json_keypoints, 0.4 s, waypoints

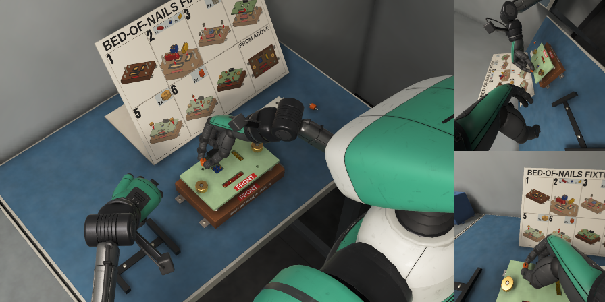R 484 -38 90, 15 55 -82, 97 -25 1, 3, tips 16 33 124, 16 56 126, 6 45 63, -10 43 56, -22 42 51. L 463 164 140, 44 1 -90, -17 98 -7, 46, tips 15 -17 124, 24 -78 126, 6 -78 126, -10 -40 66, -22 -39 60. Camera -102 498 1156, 42 -43 -80, -73 -68 -1
{"right": {"points": [465.7, -103.2, 189.3, 473.1, -34.9, 90.3, 494.9, -40.6, 90.6], "thumb": [15.6, 32.8, 123.7], "index": [16.0, 55.7, 125.6], "middle": [6.5, 45.0, 62.7], "ring": [-10.4, 42.6, 55.8], "little": [-21.9, 41.7, 50.6]}, "left": {"points": [409.5, 162.8, 247.2, 457.1, 196.9, 137.4, 468.4, 131.8, 142.0], "thumb": [14.7, -16.5, 124.4], "index": [23.7, -77.7, 125.6], "middle": [6.3, -77.8, 125.6], "ring": [-9.8, -40.2, 65.8], "little": [-21.7, -39.1, 60.0]}}

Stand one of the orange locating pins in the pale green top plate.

{"right": {"points": [465.4, -102.5, 180.9, 473.9, -34.2, 82.1, 493.8, -39.4, 82.3], "thumb": [16.9, 41.9, 121.0], "index": [18.0, 45.7, 121.9], "middle": [6.5, 45.0, 62.5], "ring": [-10.7, 42.8, 55.4], "little": [-21.2, 40.9, 51.2]}, "left": {"points": [410.2, 162.8, 248.0, 457.0, 196.9, 137.8, 467.7, 131.6, 142.0], "thumb": [14.5, -16.0, 124.8], "index": [24.0, -77.5, 125.6], "middle": [6.2, -78.1, 125.6], "ring": [-9.9, -39.2, 64.7], "little": [-21.6, -39.1, 60.0]}}
